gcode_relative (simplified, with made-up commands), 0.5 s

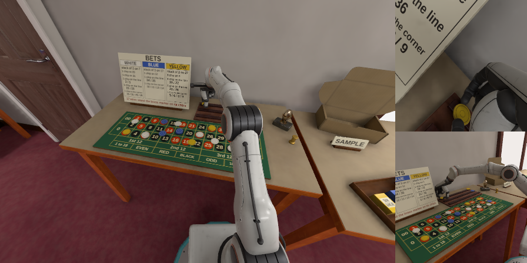R 884 95 16, 1 0 -100, 100 9 1, 19, tips 24 37 155, 25 93 156, 9 63 94, -14 59 84, -31 58 76. Base. Camera 25 155 565, 73 -1 -69, -2 -100 0

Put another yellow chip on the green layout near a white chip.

G91 G1 X-1.6 Y0.2 Z9.0 A0.0 B0.0 C0.0 S3.8
M100 (middle) 0.0 0.0 -0.9
M100 (little) 0.3 0.3 -1.0
